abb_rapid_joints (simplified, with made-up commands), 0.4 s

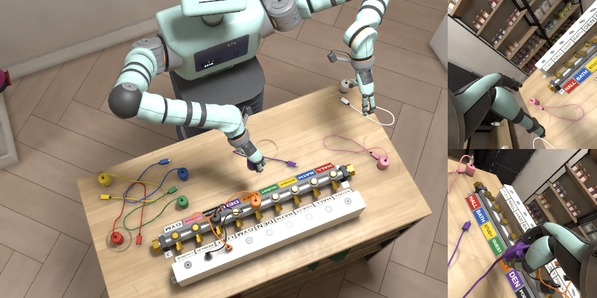R joints 130 53 -110 117 -117 56 -115, 471 -43 176, -1 0 -100, 94 33 -1, 27, tips 13 16 105, 21 55 105, 4 56 105. L joints 108 101 -75 122 117 -88 74, 442 309 279, 0 0 -100, -100 0 0, 81, tips 13 10 103, 18 -89 104, 3 -90 105. Torso joints 254. Base. Camera 970 -275 1572, -38 11 -92, 37 93 -4
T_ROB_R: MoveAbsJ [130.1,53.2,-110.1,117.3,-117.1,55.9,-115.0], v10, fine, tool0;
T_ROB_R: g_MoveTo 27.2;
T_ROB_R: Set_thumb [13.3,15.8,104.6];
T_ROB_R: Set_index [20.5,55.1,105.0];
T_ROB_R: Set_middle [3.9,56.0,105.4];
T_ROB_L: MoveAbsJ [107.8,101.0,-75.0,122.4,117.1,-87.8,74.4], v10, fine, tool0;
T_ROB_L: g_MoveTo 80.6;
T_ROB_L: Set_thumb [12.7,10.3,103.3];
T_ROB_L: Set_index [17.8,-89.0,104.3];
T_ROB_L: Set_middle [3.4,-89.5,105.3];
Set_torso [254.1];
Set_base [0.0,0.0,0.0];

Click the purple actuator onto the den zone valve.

T_ROB_R: MoveAbsJ [127.7,60.7,-112.6,109.2,-109.1,53.3,-131.0], v300, fine, tool0;
T_ROB_R: g_MoveTo 12.6;
T_ROB_R: Set_thumb [15.8,45.0,95.5];
T_ROB_R: Set_index [18.1,40.8,100.2];
T_ROB_R: Set_middle [4.2,41.0,99.3];
Set_base [-0.1,-0.1,0.0];
